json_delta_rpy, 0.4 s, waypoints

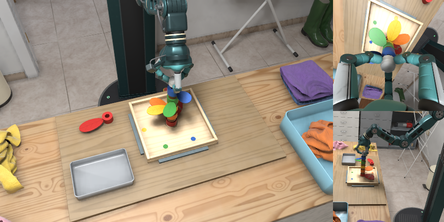R 615 68 244, 0 0 -100, -100 3 0, 28, tips 0 -24 136, 18 11 136, -19 11 136. Camera 1278 -95 966, -61 13 -78, 18 98 3

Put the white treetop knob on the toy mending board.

{"arm": {"position": {"x": 0.0, "y": 0.1, "z": 2.3}, "grip": 0.09, "thumb": {"thumb_x": 0.0, "thumb_y": 5.2, "thumb_z": -2.3}, "index": {"index_x": -6.0, "index_y": -5.0, "index_z": -4.0}, "middle": {"middle_x": 6.0, "middle_y": -5.0, "middle_z": -3.0}}}
